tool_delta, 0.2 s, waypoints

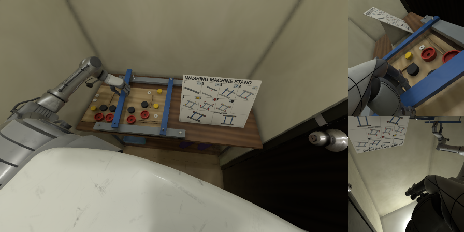R 282 526 -152, 49 -82 28, -60 -9 80, 104, tips 9 -10 133, 25 112 135, 7 113 135, -11 113 131. L -341 620 553, -2 100 6, -100 -2 0, 30, tips 15 -28 134, 25 -73 135, 7 -74 136, -12 -74 132. Base. Camera 718, 0 85 53, 100 0 0

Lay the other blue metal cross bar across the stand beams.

R500500500500500500500t500500500i500500500m500500500r500500500 L500499499500500502485t504461484i498520493m499513496r500507498 B500500500
